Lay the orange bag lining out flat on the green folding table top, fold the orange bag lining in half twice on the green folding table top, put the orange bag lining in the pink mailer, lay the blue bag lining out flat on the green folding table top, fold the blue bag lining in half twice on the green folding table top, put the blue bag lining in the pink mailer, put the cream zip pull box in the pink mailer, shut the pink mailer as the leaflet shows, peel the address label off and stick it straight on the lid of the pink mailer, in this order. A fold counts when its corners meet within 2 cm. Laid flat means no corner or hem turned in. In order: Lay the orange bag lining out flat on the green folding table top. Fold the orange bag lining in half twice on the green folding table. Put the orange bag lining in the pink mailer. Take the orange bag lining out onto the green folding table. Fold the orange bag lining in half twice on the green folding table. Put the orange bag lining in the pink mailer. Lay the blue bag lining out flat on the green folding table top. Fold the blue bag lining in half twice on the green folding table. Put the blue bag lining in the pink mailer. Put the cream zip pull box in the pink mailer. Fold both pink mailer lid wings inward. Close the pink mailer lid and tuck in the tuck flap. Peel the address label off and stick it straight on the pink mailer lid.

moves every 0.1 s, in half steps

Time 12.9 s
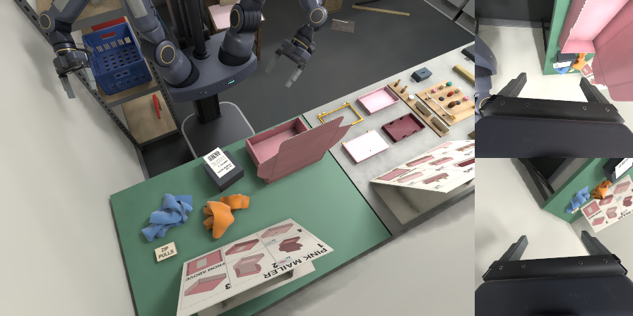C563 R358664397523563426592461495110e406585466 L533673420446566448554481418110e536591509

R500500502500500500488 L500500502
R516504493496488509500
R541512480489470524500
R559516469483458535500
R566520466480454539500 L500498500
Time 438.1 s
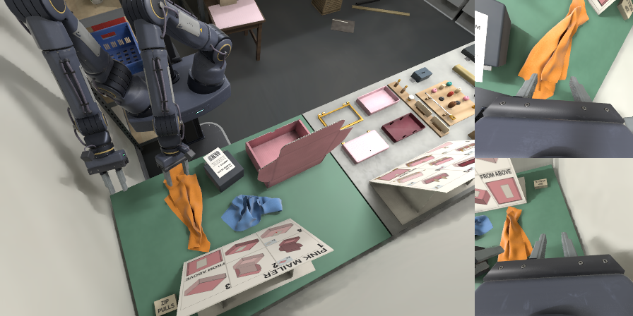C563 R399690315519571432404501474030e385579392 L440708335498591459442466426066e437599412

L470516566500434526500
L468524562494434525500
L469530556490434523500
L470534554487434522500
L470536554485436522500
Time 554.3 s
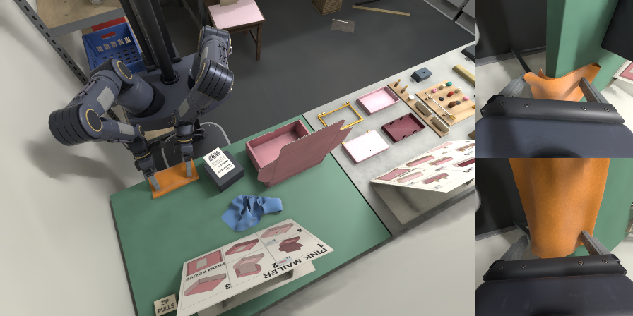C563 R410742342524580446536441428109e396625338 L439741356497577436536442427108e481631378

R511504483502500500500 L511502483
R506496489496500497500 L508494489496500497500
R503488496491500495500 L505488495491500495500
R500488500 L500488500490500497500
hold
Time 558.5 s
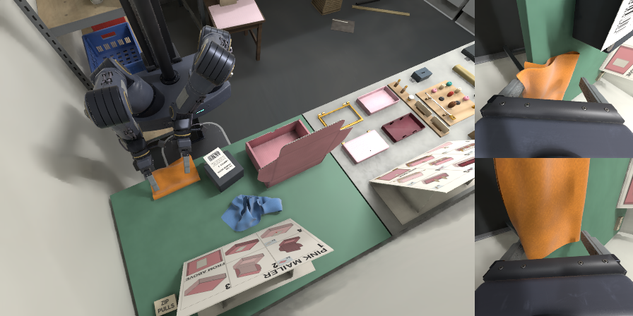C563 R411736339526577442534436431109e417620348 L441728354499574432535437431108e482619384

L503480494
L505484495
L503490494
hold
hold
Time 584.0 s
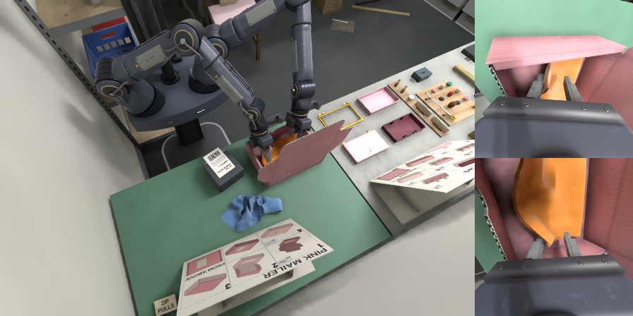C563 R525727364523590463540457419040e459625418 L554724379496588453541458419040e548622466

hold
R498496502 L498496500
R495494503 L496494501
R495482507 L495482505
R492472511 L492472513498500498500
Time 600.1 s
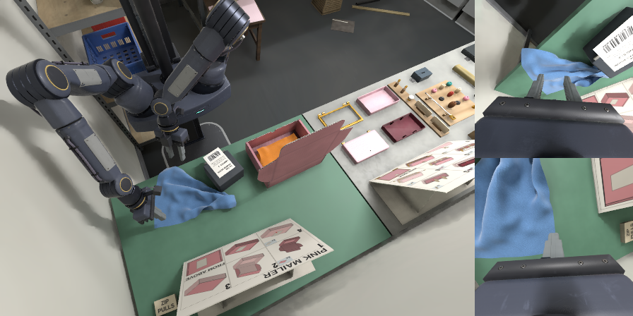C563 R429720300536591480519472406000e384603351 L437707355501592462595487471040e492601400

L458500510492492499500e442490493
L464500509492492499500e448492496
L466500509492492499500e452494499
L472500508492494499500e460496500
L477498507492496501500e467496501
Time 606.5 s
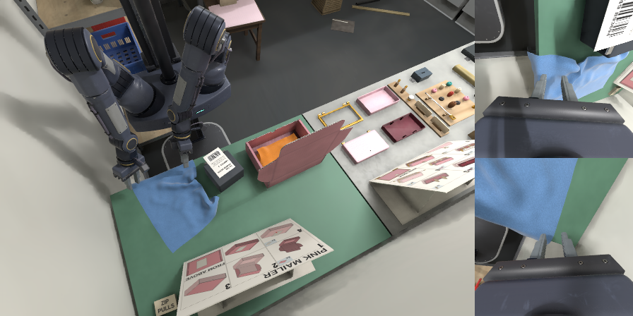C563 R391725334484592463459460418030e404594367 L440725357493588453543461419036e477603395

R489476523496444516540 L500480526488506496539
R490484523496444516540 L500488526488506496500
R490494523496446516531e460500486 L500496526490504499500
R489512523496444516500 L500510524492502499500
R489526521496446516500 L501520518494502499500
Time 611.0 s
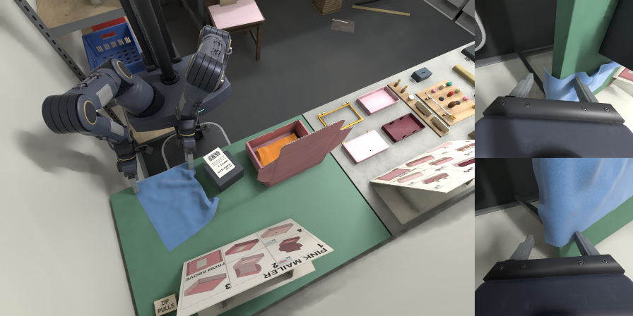C563 R388739338503583445538448423083e395618341 L441739363495578437536443426082e475625380

R490502523509500505500 L493502521508500503500
hold
R497504510
L499504506
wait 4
R502504500502500500500 L502504498502500500500
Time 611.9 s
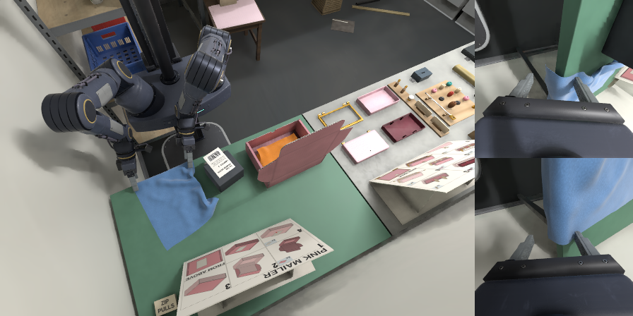C563 R387739340502584446539450423083e396618342 L440739365495579438536444425082e474624380

R505506493498500500500 L505504493498500500500
R508508485494500497500 L508504487496500497500
R509508483494500497500 L509504483496500497500
R509508483494500497500 L509504483496500497500
R509506483494500497500 L508504485
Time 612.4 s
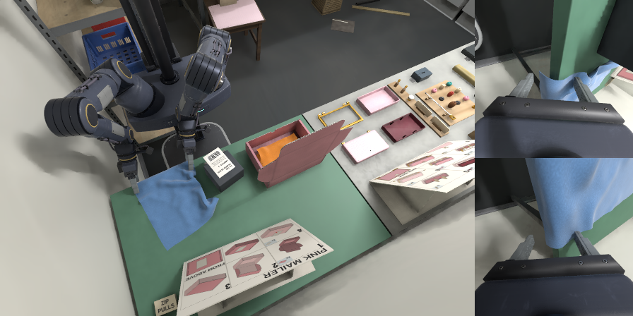C563 R389739336504581441537444426083e396621340 L442740361496576435535440428082e474626380

R505506491 L507504491498500500500
L504504499500500500500
L502502502
hold
hold
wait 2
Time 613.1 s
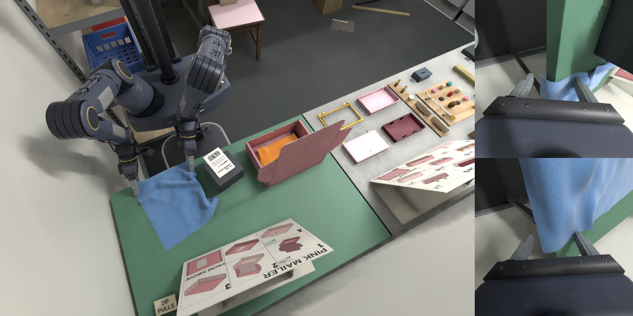C563 R390740335505579439536442427083e396622339 L443740360497575434535439429082e474626380

R502504498500498500500 L502504498
R505504495 L505504493500500500500
R505504491498500500500 L508504489498500500500
R505504491498500500500 L508504489
R505506493498500500500e497508495 L508504489500500500500
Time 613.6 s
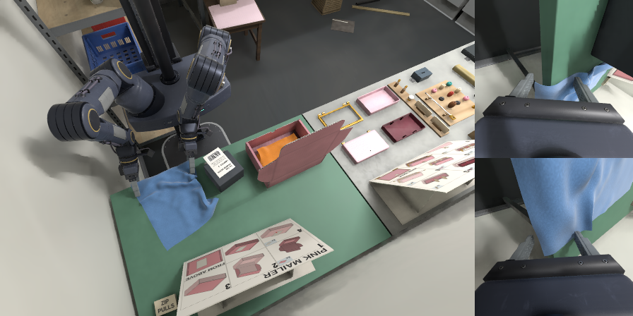C563 R391740333507577437536439429083e396623339 L444740357497574433534437430082e475627379

R505504493498500500500 L507504491500500498500
R503504496 L505504495
L502504498
hold
hold
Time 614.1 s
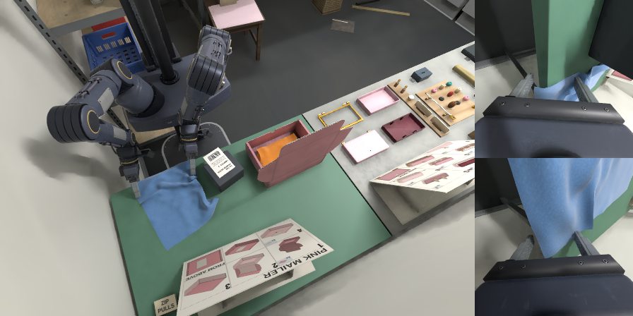C563 R391740332507576436535438430083e395624338 L444740356498573432533436430082e475627379

R500496500 L499494506500500500500
R502490500 L499484508498500500500
R502482498500500500500 L499476508496500499500
R502476500 L499476508496500499500
R500474502498500500500 L501476508496500497500
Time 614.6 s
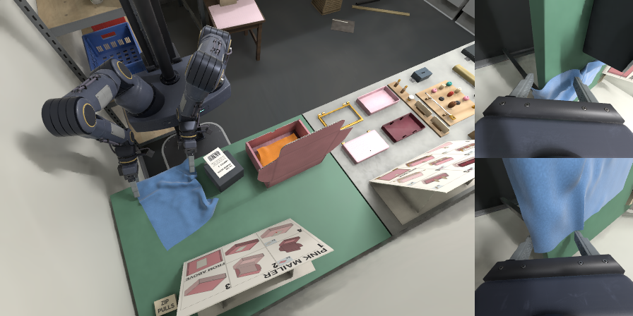C563 R391736331507577436535438430082e395620340 L444736357498572430533434432081e475624381

R502474502 L501476506496498497500
R502476502498500500500 L501476506
R502474502 L499476504498500500500
R500476502 L500478502
R502476500 L500478500
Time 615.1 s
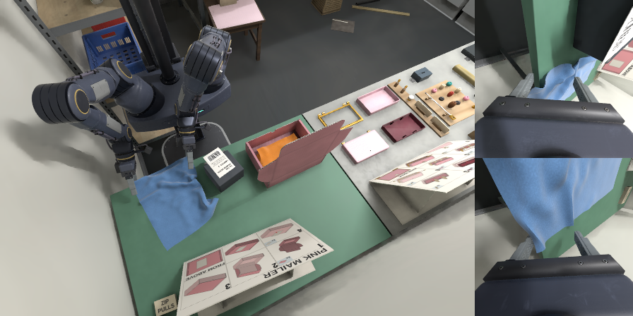C563 R391730331507576435535437430082e393612345 L444730358500570429532433433081e474619383

R502478500 L502478500
R502480500 L502480502
R500488502 L502488502
hold
R502498502
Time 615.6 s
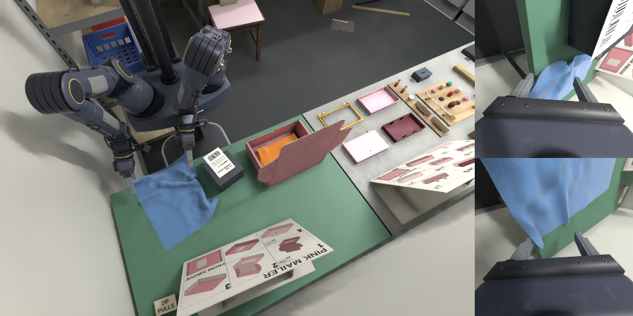C563 R392727331507576435535437430082e392607348 L444727358500571429532433433081e475615386

hold
hold
R501500496506500503500 L498498500
R499502492511500506500 L496498499
R501502490515500508500 L496498499
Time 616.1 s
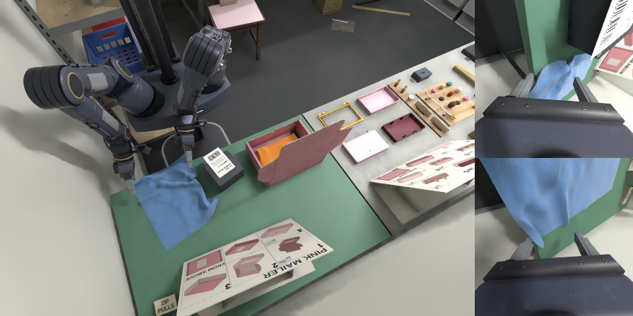C563 R392728330505579439537442427082e392605351 L444727357500570429532433433081e475615386

R501500492515500508500 L498498500
R503498494510500503500
hold
R500500502
R500500502500500500489 L500500502500500500490
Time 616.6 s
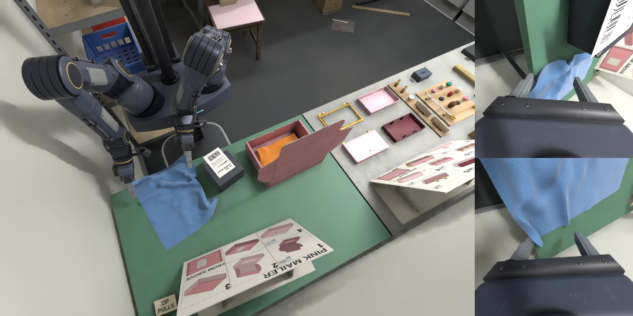C563 R392728329503583444538447424082e393601354 L444727357500570429532433433081e475615386

hold
hold
hold
hold
hold
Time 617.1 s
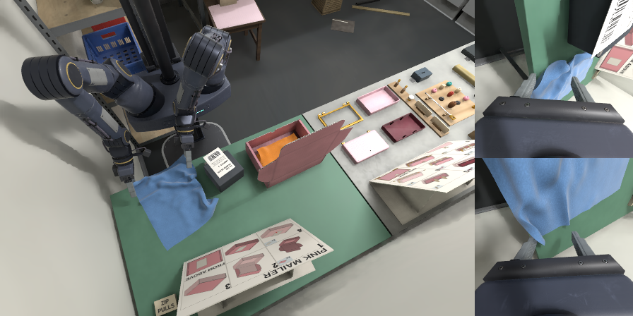C563 R392728329503583445538448424071e393601354 L444727357500571429532433433071e475615386

R502498502498500500490 L500498502500500500489
R499500506 L499502506
R497504510500500500489 L497504508500500500490
R496506512 L497506510
R496506512500500500489 L497508510500500500489
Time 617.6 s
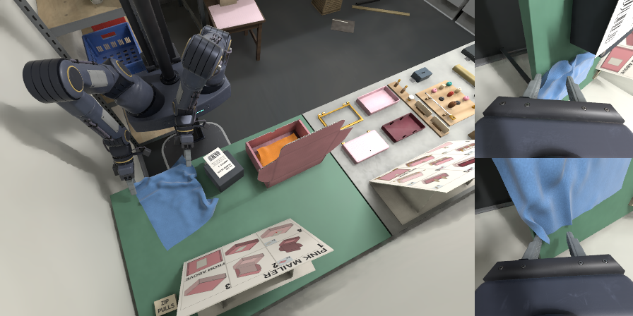C563 R391729330504583444538447424043e393602353 L443728358500571429532433433043e474616385

R496506512 L496508512
R494504511500500502490 L496508512500500500490
R494504513 L497506510
R496504514500500500489 L497508510500500502489
R496506512 L497508510
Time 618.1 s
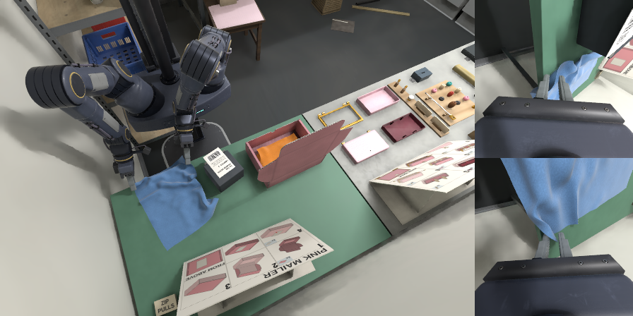C563 R390730333503583444538447424018e393605351 L442730360499571429533434433018e472618384

R496506512500500500491 L499506510498500500491
R496506512 L497506510
R496504512 L497508510500500500497
R496506512 L497506510
R496506512500500500495 L499504508
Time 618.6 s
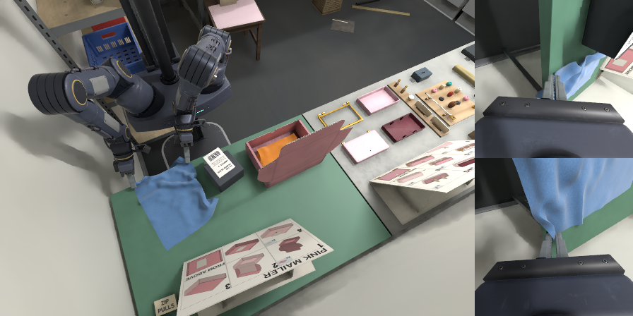C563 R389732335503583444538448424003e393608348 L441732362499571429533433433002e470621382

L499502506
hold
hold
hold
R498478498 L503476496508500503500
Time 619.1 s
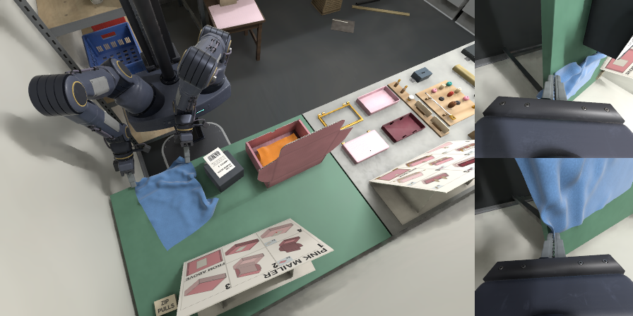C563 R389732335503583444538447424002e393609348 L441732362499571430533434433002e470622382

R499454494 L504454488515500506500
R501436490502500502500 L506436485519500509500
R501432490 L508434487521500509500e545408576
R501428490504500503500 L508430487519500511500e532410584
R499430492508500503500 L506432489517498509500e516422583
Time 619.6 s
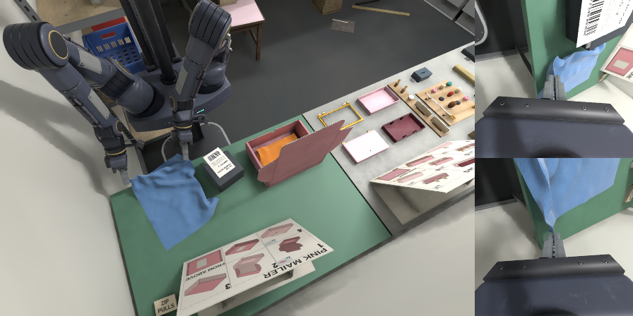C563 R388716333502584446539450423002e387590367 L443716358493581442537448423002e481601398

R501432492510500503500 L503434490513498506500
R503440496510500503500e488458593 L503442494510498503500
R502446498508500501500e508470582 L505446497508498503500
R505448497508500501500e535478576 L503448494508498503500
R503446496508500503500 L503446494507498505500e522478544
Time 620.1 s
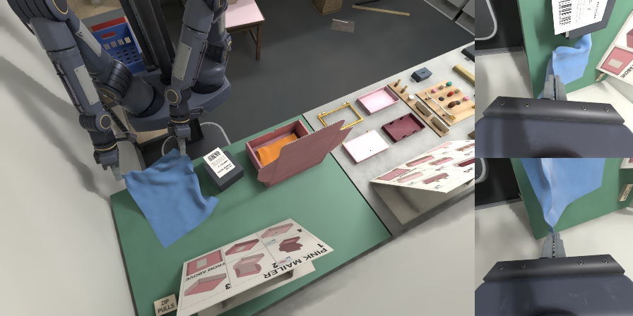C563 R389701331501589454540457419002e386579391 L443702356491586449540456420002e480587416

R505440497510500503500 L503444496508498503500e550488534
R503430496510500503500 L505436497510498503500
R500424498510500503500 L502430500512498504500
R495420503511500506500 L499424504512498504500
R495414509511500506500e549508566 L497420510512498504500
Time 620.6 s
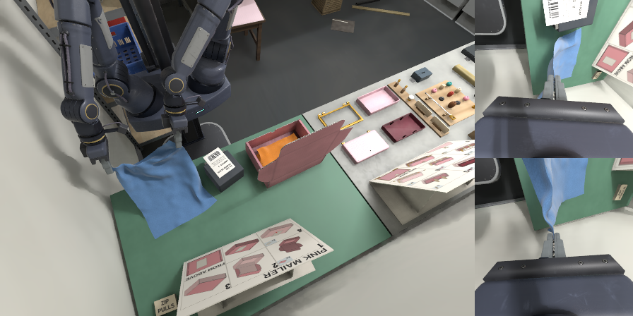C563 R389682331498593462542466416002e400578411 L444684356489590457544465417002e493585425

R494406515511500506500e543512565 L496412516513496506500
R491400521511500506500e534512558 L493404521513496506500
R488400525513500506500e527512549 L488404525512496504500
R485404530513500506500e520512541 L485408530512498504500
R482414536511500506500e513512534 L483418534511498506500
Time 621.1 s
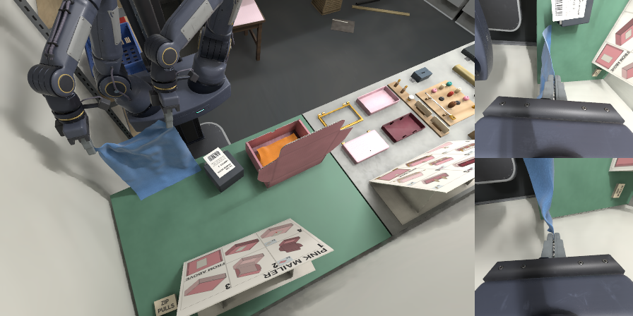C563 R387657337494596472543477413002e408581426 L441660362486593466547476415002e499583437

R478428541511500506500 L482430540511498506500
R474444549511500506500 L477444547510498503500
R474460553509502505500 L476460551510498503500
R474468555509502505500 L474468555507500505500
R479478543508500503500 L482478542506500503500
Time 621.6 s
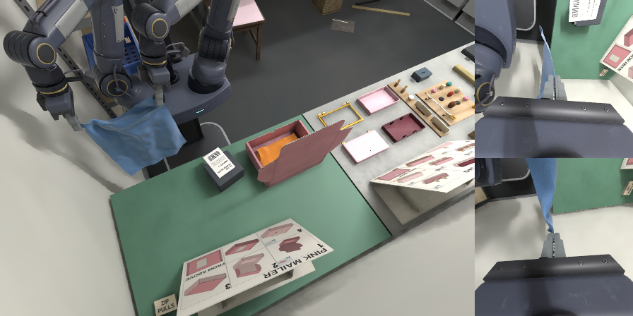C563 R381644349490597479544486411002e409584436 L436648374482595474549485414002e499581445

R489490523 L489490523
L497498504502500500500
hold
hold
hold
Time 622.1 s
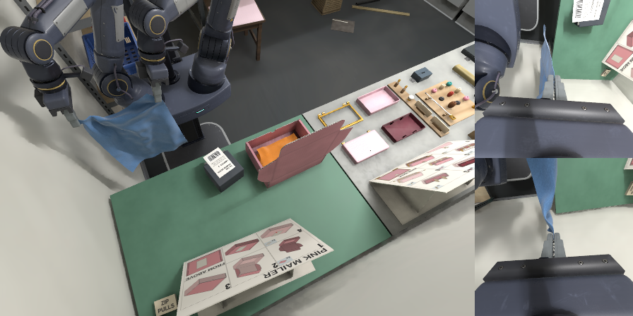C563 R380644350489597480544487411002e409584437 L435647375482595475549486414002e499581446

hold
hold
hold
hold
hold
